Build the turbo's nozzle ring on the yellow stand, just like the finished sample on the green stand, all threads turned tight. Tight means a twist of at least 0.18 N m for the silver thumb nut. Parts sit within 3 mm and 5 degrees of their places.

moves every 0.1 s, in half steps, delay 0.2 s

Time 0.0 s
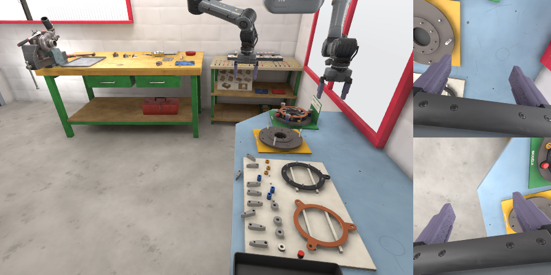C531 R552592557500600500599500487094e488501584 L641597494500600500599500487094e671557578

hold
B501499500
B503497501
B506493502
B509490503
B513487504
B516483506
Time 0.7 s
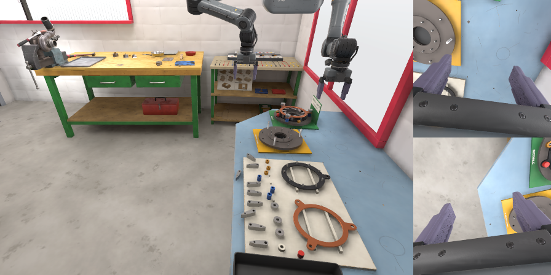C531 R551592556500600500599500487094e487501582 L640597493500600500599500487094e670557577

B518480507
B521477507
B524474508
B527471509
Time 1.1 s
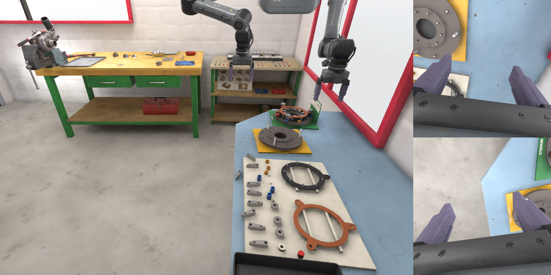C531 R544592549500600500599500489094e479501575 L634597488500600500599500489094e663557572

B530469510
B532466511
B534464512
B536461513
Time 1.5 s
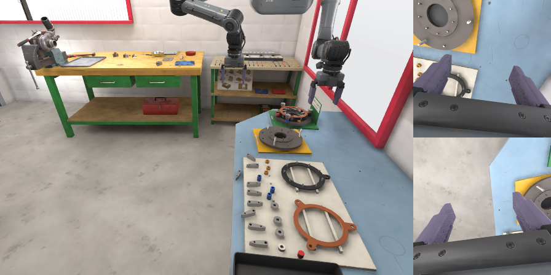C531 R532592537500600500600500491094e467501560 L623597478500600500600500492094e650557563

B539459513
B541457514
B542455514
B544453515
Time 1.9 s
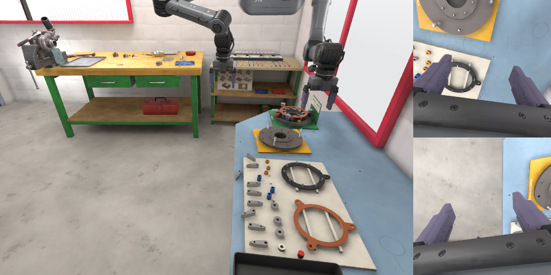C531 R516592519500600500600500495094e450501541 L610597465500600500600500496094e634557551

B546452516
B547451516
B548449516
B549448517
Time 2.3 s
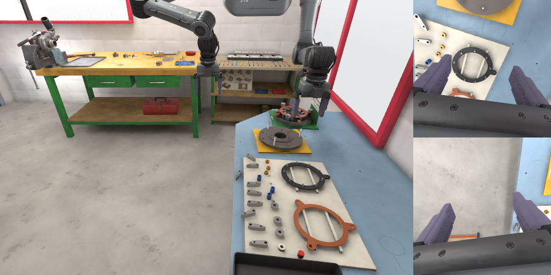C531 R498592498500600500600500500094e432501516 L595597447500600500600500500094e614557534

B550448517
B550447517
B550446517
B550446517
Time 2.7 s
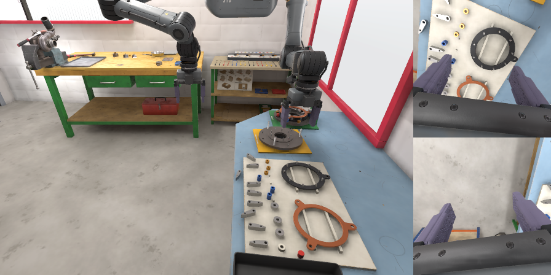C531 R480592472500600500600500505094e412501487 L578597427500600500600500505094e594557515

B551447517
B551447517
B550447517
B549448517
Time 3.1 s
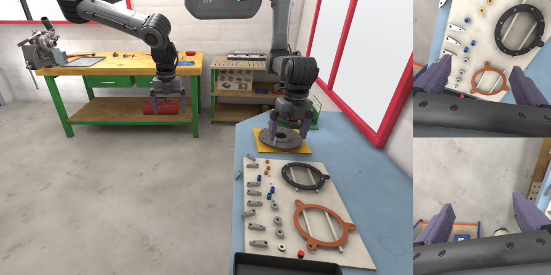C531 R461592446500600500599500510094e393501457 L563597406500600500599500511094e573557494

B549449517
B548450516
B546451516
B545453515
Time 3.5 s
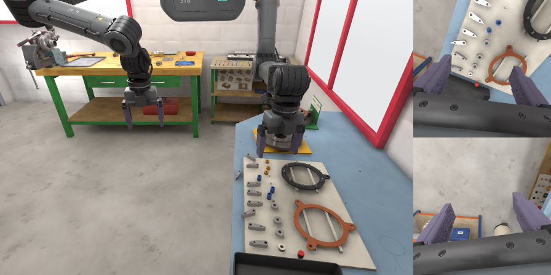C531 R445592418500600500599500516094e377501426 L549597384500600500599500516094e554557473

B544454515
B542456514
B539458514
B538459513
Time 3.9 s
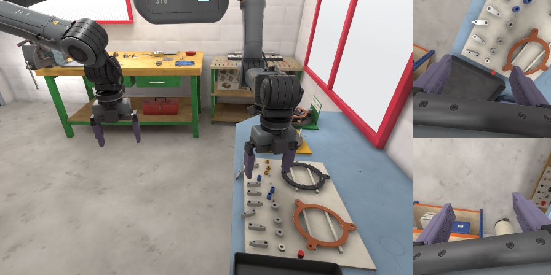C531 R432592392500600500598500520094e363501397 L537597363500600500598500521094e538557452

B536462512
B533464511
B531467511
B529470510
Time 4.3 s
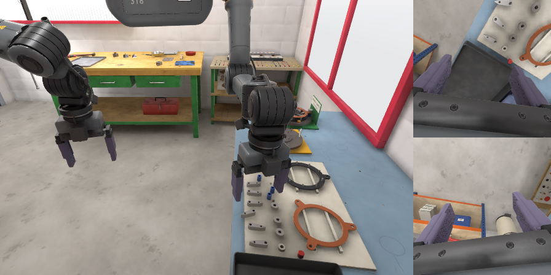C531 R421592370500600500597500524094e353501372 L527597345500600500597500525094e525557434

B526473509
B523475508
B520478507
B517481506
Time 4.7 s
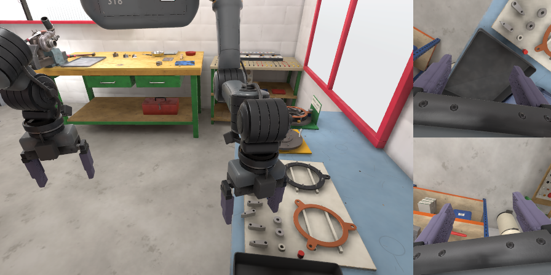C531 R414592353500600500596500527094e345501352 L521597331500600500596500528094e516557420

B514485505
B511488504
B508491503
B505494502
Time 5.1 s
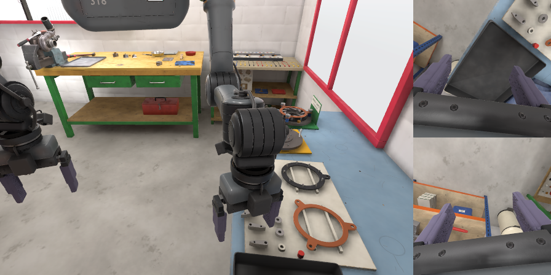C531 R410592342500600500596500529094e341501340 L517597322500600500596500529094e510557411

hold
hold
hold
hold
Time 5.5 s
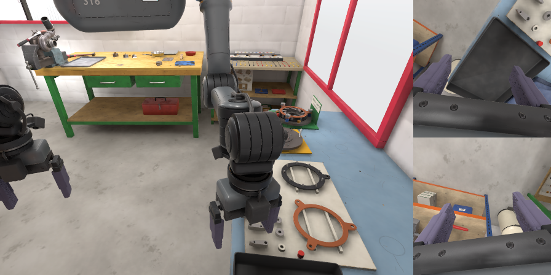C531 R409592339500600500595500530094e340501337 L516597319500600500595500530094e508557409

hold
hold
L504500499500500498500
L512500496497500494500
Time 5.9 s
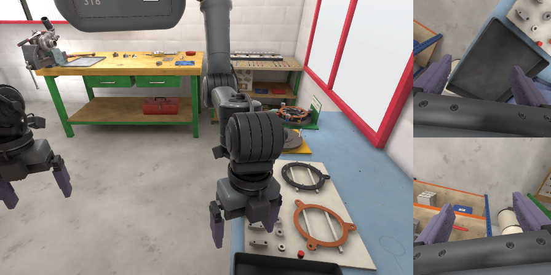C531 R409592339500600500595500530094e340501337 L516597320500600500595500530094e509557409

L521500494494502491500
L529502493492502487500
L535502492489504484500
L539502492487506482500
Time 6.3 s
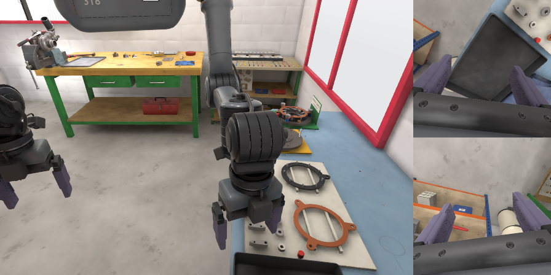C531 R409592339500600500595500530094e340501337 L518597319504600498596497529094e511557409

L543502491487508480500
L547500490484508476500
L549500492484510476500
L548504496484514476500
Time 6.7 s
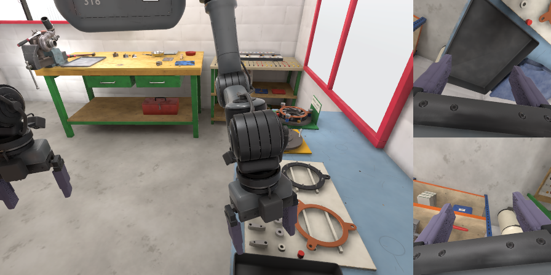C531 R409592339500600500595500530094e340501337 L527598317517598488596486526094e520557413

L542506499482518477500
L539510506484520476500
L536516512486524478500e579474540
L532520521487526482500e582468543
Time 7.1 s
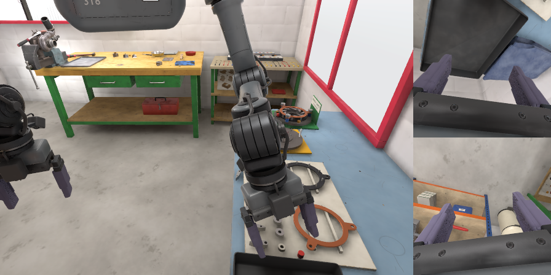C531 R409592339500600500595500530094e340501337 L537598316533590473594471519094e534555420

L528526534490528485500e578462546
L524536547494528489500e575454549
L520542562499528492500e573448549
L520546576503530495500e571442549
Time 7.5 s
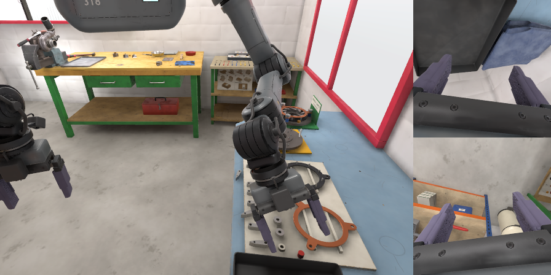C531 R409592339500600500595500530094e340501337 L544603320539582458591459505094e552548429

L523550592508528499500e569436550
L524552608511526502500e563430549
L524552622515522506500e556426548
L526548634520520509500e550424545
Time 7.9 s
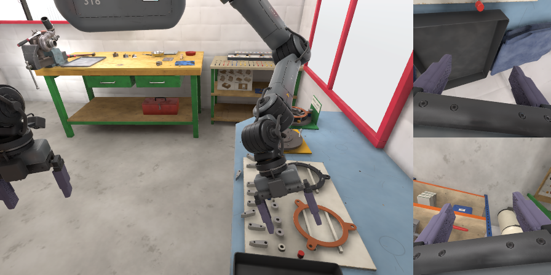C531 R409592339500600500595500530094e340501337 L549613337533581451588455484094e568535439

L527540643522516511500e544422544
L529532651524512510500e537420541
L527524656524508512500e530420536
L527514652525504514500e526422532
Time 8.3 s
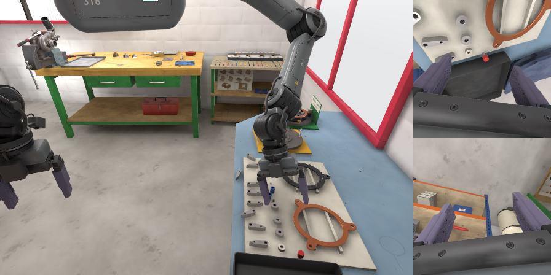C531 R409592339500600500595500530094e340501337 L555623366521589458586463465094e580518450

L526504648526500512500e519426529
L521496640524498512500e514430524
L517490631522496513500
L515484619522494511500
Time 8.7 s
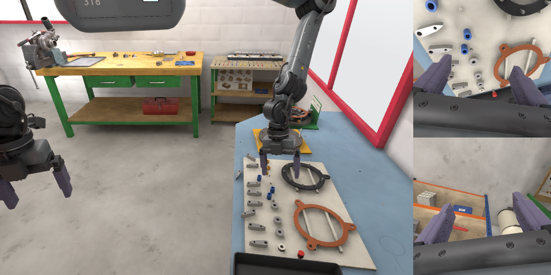C531 R409592339500600500595500530094e340501337 L561626400511596476588479457094e585500457

L511482608520494509500
L508482588515494508500
L507482570513494506500
L505486554511494504500
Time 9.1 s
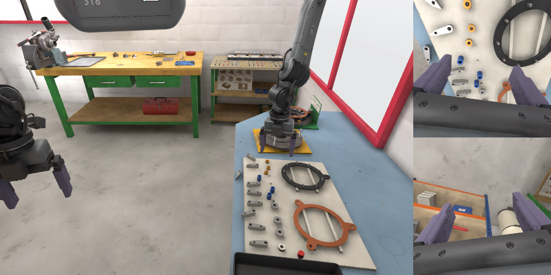C531 R409592339500600500595500530094e340501337 L564623427503600492590493458094e587487462

L502490538507496503500
L499494520
hold
hold
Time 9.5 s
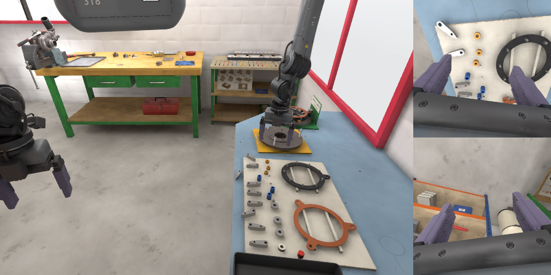C531 R409592339500600500595500530094e340501337 L565620440500600499592500462094e587481464

L500502500500500500460
L500506502500500500460
L497512507500500500460
L494528515
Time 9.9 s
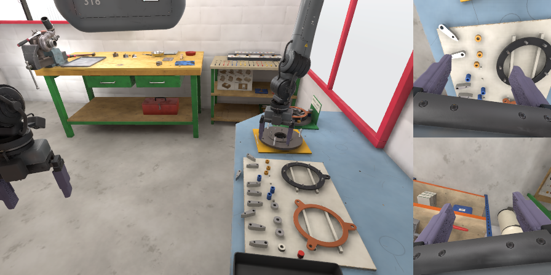C531 R409592339500600500595500530094e340501337 L566620441500600500592500462094e587480464

L493544521502498500460
L493556517500498500460
L496560511500500500466
L497558507500500500500
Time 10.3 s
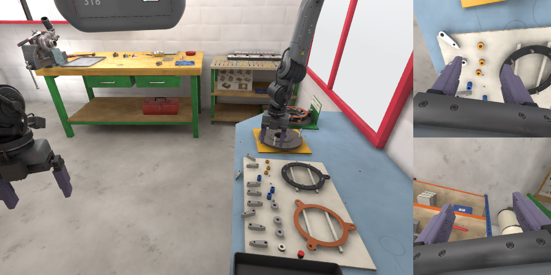C531 R409592339500600500595500530094e340501337 L564627444500600500593500462056e587485463

L498552502
L500542500
L500530500e496528488
L500518500
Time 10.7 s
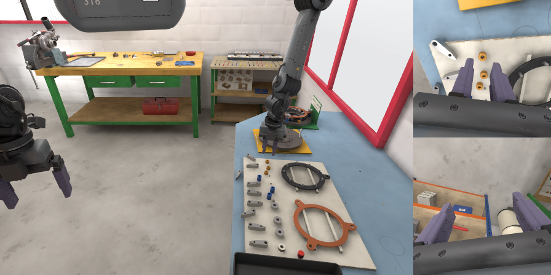C531 R409592339500600500595500530094e340501337 L564640446500600500593500462029e585497462

L502510498
hold
L500502500
hold
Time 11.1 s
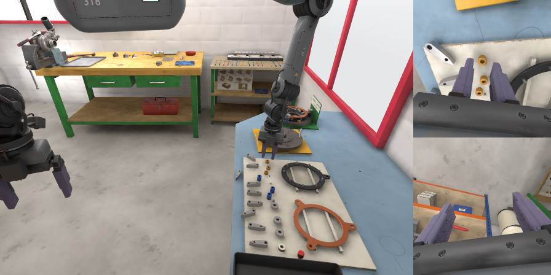C531 R409592339500600500595500530094e340501337 L564643445500600500593500462029e584501461

hold
L500502500
L502506500
L502514500
L500520502500502500500
L498520500
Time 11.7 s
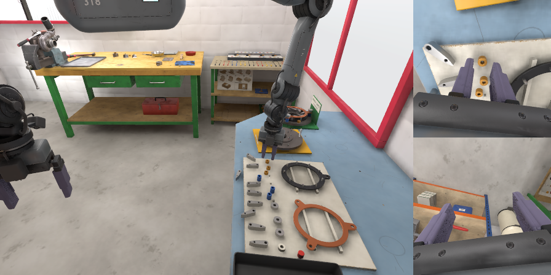C531 R409592339500600500595500530094e340501337 L564644445500600500593500462029e584502460

L500518500
L502512500
L500506500
hold
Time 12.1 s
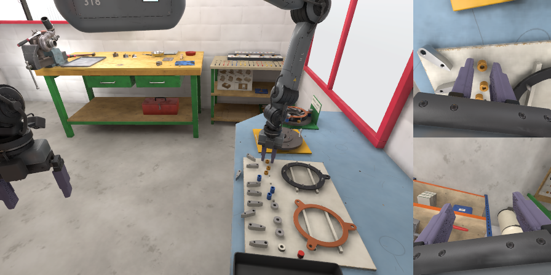C531 R409592339500600500595500530094e340501337 L564648446500600500592500462029e583506460

hold
L500500500500500500471
hold
hold
hold
